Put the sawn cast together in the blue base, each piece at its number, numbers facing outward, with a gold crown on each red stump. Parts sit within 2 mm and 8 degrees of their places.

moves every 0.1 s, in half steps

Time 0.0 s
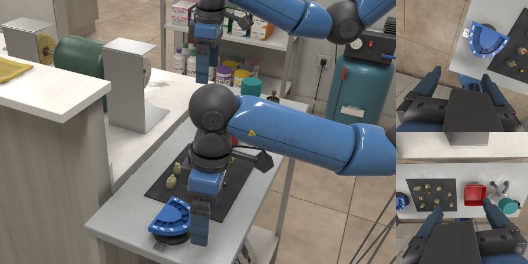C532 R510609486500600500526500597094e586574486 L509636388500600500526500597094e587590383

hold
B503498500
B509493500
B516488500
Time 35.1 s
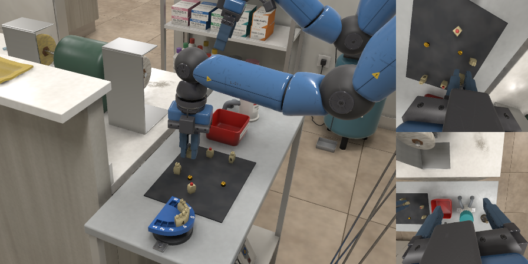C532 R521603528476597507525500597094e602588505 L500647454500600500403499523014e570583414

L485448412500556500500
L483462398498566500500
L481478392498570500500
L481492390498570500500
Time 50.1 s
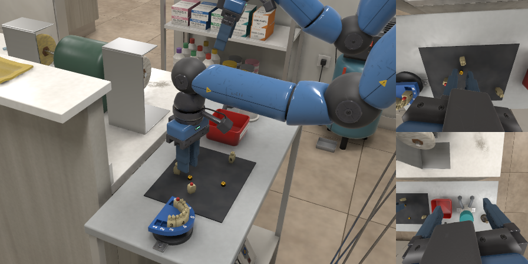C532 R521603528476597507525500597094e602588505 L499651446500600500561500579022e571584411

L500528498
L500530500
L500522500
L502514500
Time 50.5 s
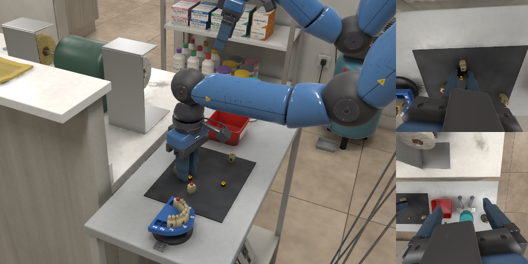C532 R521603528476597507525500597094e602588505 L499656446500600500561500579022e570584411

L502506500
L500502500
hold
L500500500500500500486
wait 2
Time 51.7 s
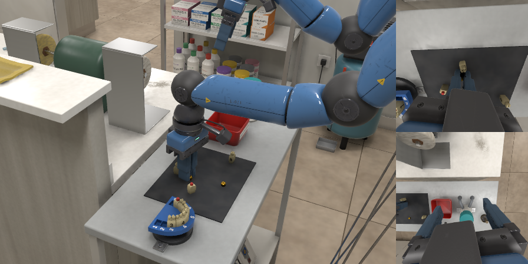C532 R521603528476597507525500597094e602588505 L499657446500600500561500579011e570584411

L500472496
L497458484
L495448467
L489444441
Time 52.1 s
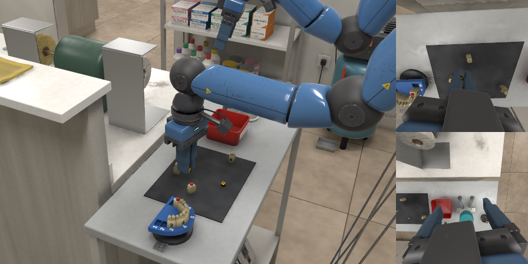C532 R521603528476597507525500597094e602588505 L498647441500600500561500579011e571585409

L487446421
L484460408
L482476406
L485490416
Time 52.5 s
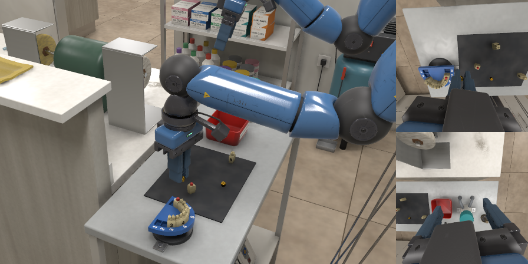C532 R521603527476597507525500597094e602588505 L495639421500600500561500579011e572587402

L490496433
L494498457
L496500480
hold
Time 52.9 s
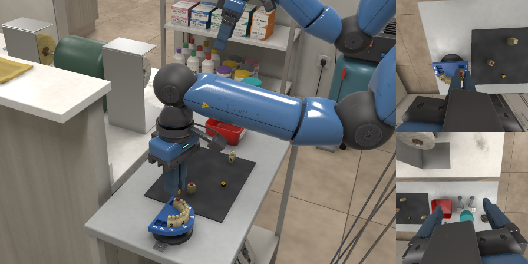C532 R521603527476597507525500597094e602588505 L493639413500600500561500579011e572587398

hold
hold
L500502500
L500504498
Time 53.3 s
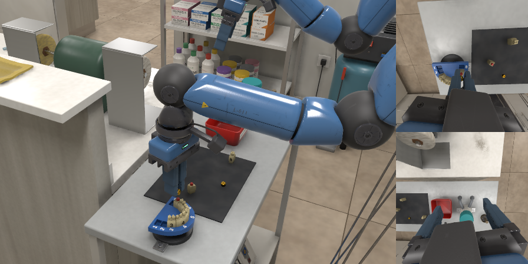C532 R521603528476597507525500597094e602588505 L493640413500600500561500579011e571587398

L500508498
L500512500
L500512500
L502510500
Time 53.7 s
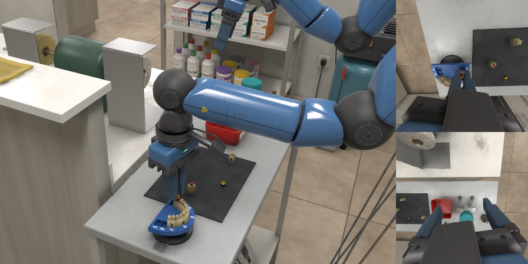C532 R521603528476597507525500597094e602588505 L493642413500600500561500579011e572587398

L502508500
L500508500
L500508500
L500506500
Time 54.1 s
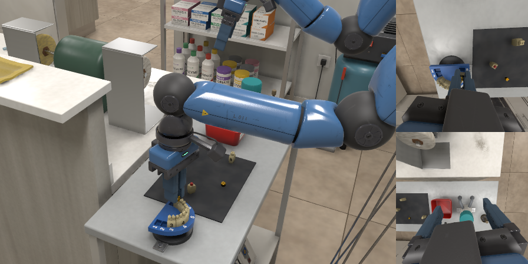C532 R521603527476597507525500597094e602588505 L493644413500600500561500579011e572587398

hold
hold
L500500500500500500507
hold
hold
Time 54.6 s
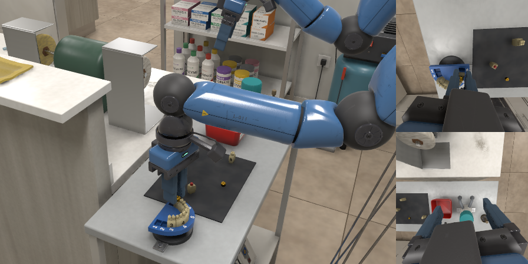C532 R521603528476597507525500597094e602588505 L493644413500600500561500579018e572587398

hold
L500496500
L502490500
L502484500
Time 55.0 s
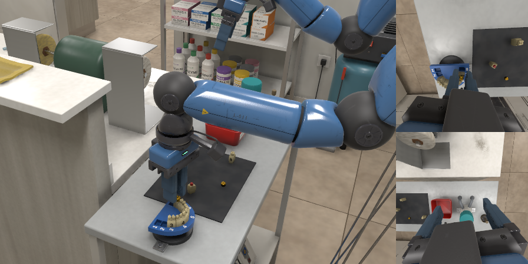C532 R521603528476597507525500597094e602588505 L493643413500600500561500579018e572587398

L502482500
L505486508500498500500
L514494521500496500500
L529498541500494500510
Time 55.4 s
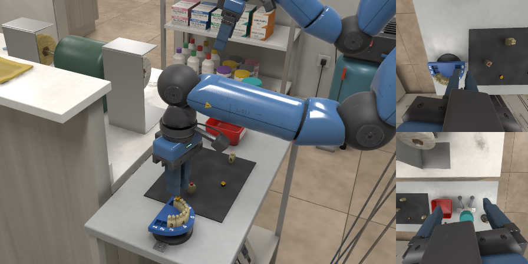C532 R521603527476597507525500597094e602588505 L495640416500600500559500580018e573587399

L545498562500492500500
L558500577500490500500
R502498500 L565500584502488500500
L567502588502488500500
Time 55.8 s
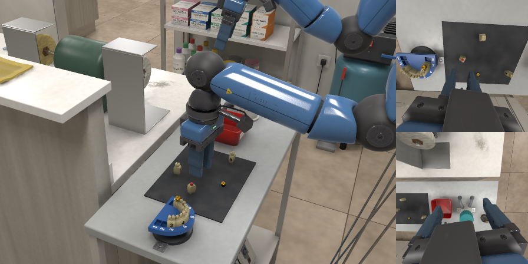C532 R522603528476597507525500597094e602588505 L508641433500600500553500585028e581590402

L565506588500488500500
L565512588500488498500
L565518588502488498500
L557522581502488500500
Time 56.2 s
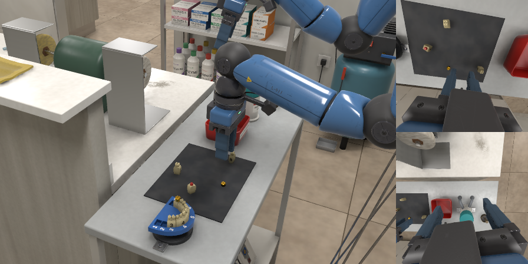C532 R521603527476597507525500597094e602588505 L523644453500600500545500590028e587591406

L548522568500490500500
L536520549
L520514526502498500500
L507508511502498500500
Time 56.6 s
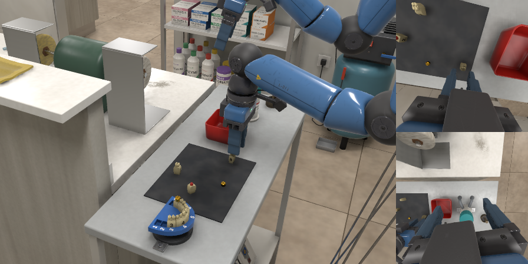C532 R522603528476597507525500597094e602588505 L529648462499600500541500591028e589591409

hold
hold
hold
hold
L502504500
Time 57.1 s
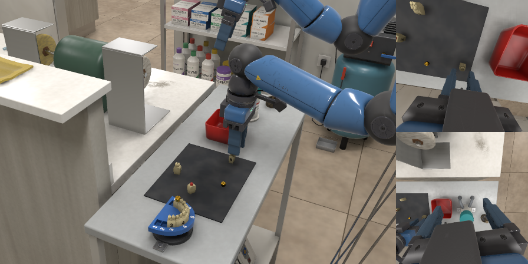C532 R521603527476597507525500597094e602588505 L529648462500600500541500591028e589591409

L502508498
L500514498500500498500
L500520500
L500522500
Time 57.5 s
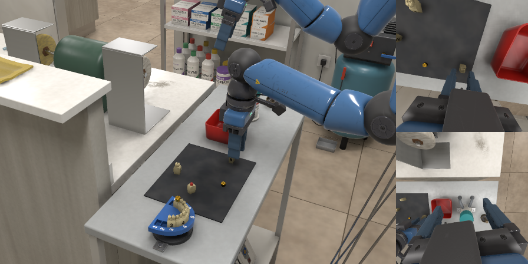C532 R522603527476597507525500597094e602588505 L529651462501600500541500591028e589591409

L500522500
L500518500
L500512500
hold
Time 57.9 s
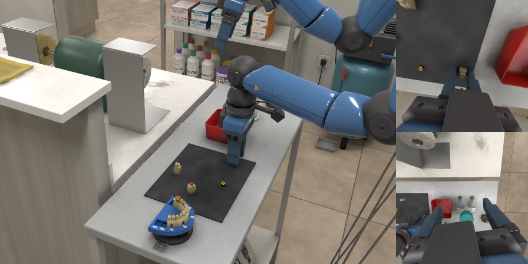C532 R522603527476597507525500597094e602588505 L529655462501600500541500591028e589591409

hold
L500498500500500500481
hold
hold
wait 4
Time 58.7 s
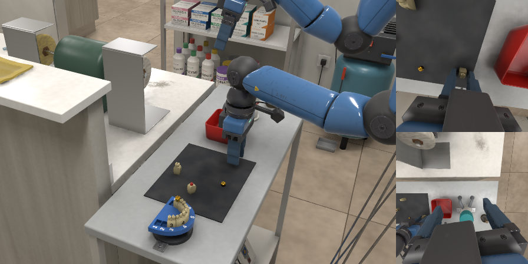C532 R522603527476597507525500597094e602588505 L529655462501600500541500591021e589591409

hold
hold
hold
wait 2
L500488498500498500500
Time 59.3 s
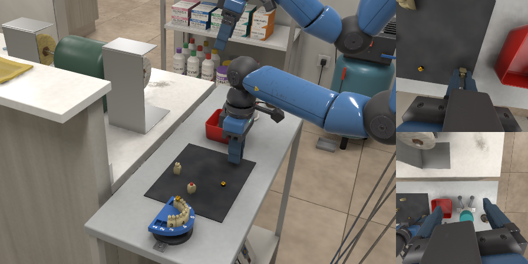C532 R522603527476597507525500597094e602588505 L529655462501600500541500591015e589591409

L498474496500492500500
L489460487500474500500
L480448474500454500500
L469444461500432500500
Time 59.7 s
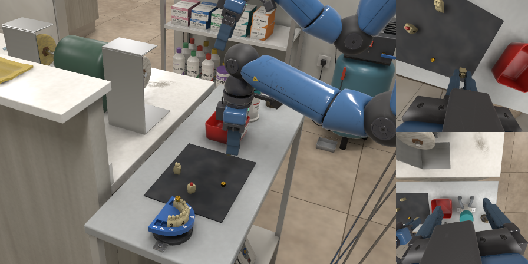C532 R522603528476597507525500597094e602588505 L526645458500600501515499599015e589591408

L460448452498412500500
L456460446498402500500
L455476444500398500500
L455490444500398500500
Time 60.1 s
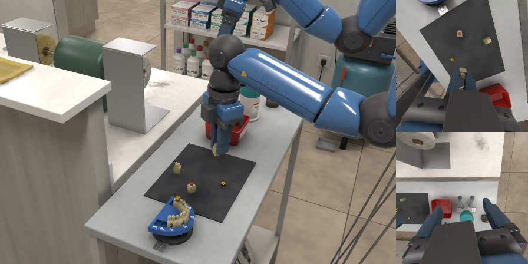C532 R521603527476597507525500597094e602588505 L516638446500600501444500583015e585591406

L454498446498398500500
L454500446498398500500
L455500444500398500500
L457500444500398500500
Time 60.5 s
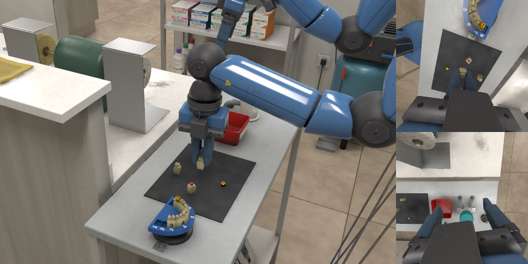C532 R522603527476597507525500597094e602588505 L506638433501600501402501519015e580590404

L457500444498398500500
L454498446498396502500
L454500446500398502500
L458500448500404500500
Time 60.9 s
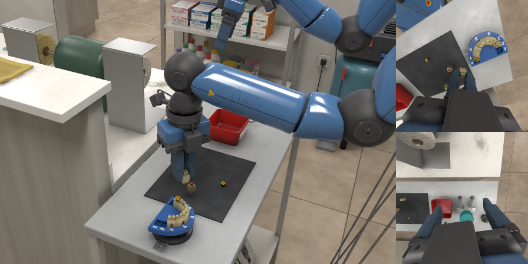C532 R522603527476597507525500597094e602588505 L496638421500600501417501444015e574588401

L462500453498412500500
L471502463498432500500
L482508476500456500500
L491516489500478502500
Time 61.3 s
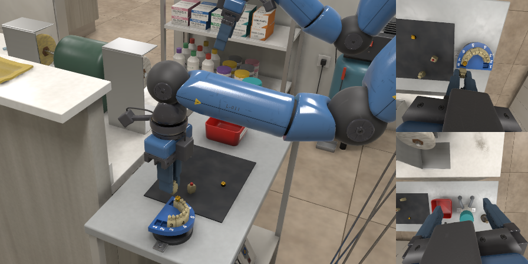C532 R521603527476597507525500597094e602588505 L490639414501600500450501413015e569585399

L498524496500492502500
L502524500
L500518500500500500500
L500510500
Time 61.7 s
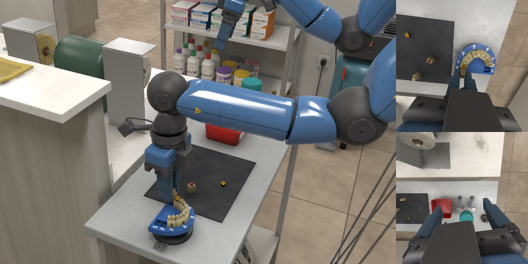C532 R522603527476597507525500597094e602588505 L490644414500600500451500413015e569585399

hold
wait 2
L502500500
L502502500
L502504500
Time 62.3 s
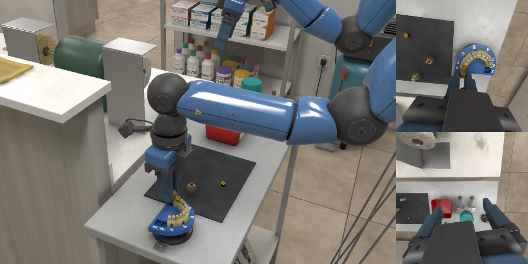C532 R522603527476597507525500597094e602588505 L490645414500600500451500413015e569585399

L502506500
L500506500
L500506500
L500506500
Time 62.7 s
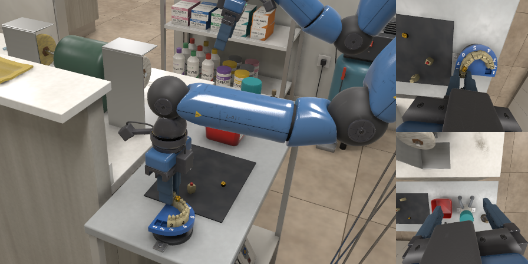C532 R521603527476597507525500597094e602588505 L491646414500600500451500413015e569586399

L500508500
L500506500
L500504500
hold
hold
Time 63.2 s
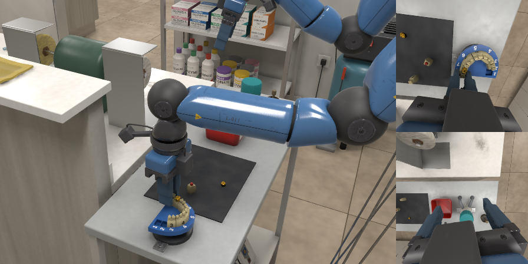C532 R522603527476597507525500597094e602588505 L490647414500600500451500413015e569585399

L502502500500500500510
L502502500500500500507
hold
hold
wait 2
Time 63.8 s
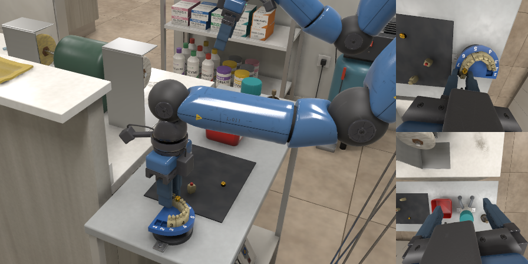C532 R522603527476597507525500597094e602588505 L491648414500600500451500413022e569586399

L500494500
L500484500
L500474500
L500468500
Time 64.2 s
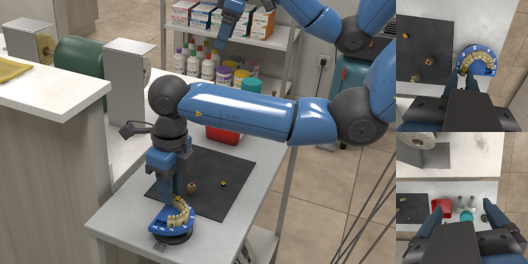C532 R521603527476597507525500597094e602588505 L491645414500600500451500413022e569586399

L500472500
L502482502500502500500
L509492511500506500500
L518498524500514500500
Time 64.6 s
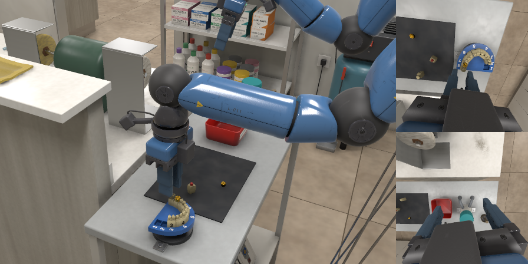C532 R521603527476597507525500597094e602588505 L491640415500600500449500414022e570586399

L529504539500524500505
L540512552500532500500
L545522556500534500500
L540526552500532500500
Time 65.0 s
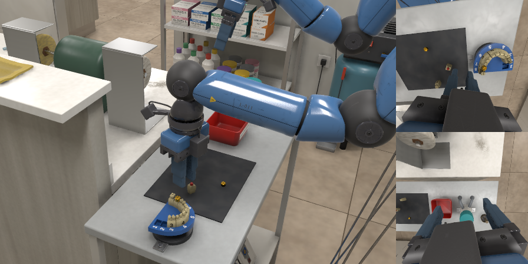C532 R522603527476597507525500597094e602588505 L499643426500600500432500427024e576588402

L529526537500524500500
L516520519500512500500
L507512509500504498500
hold
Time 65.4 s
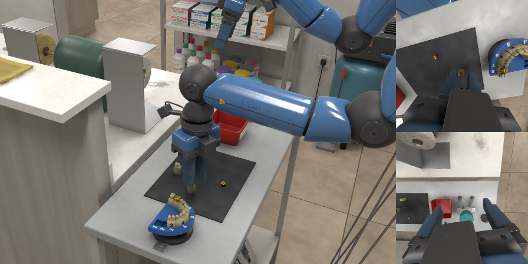C532 R522603527476597507525500597094e602588505 L504648431500600500424500435027e578589403

L500500500502500500500
hold
hold
L500504500
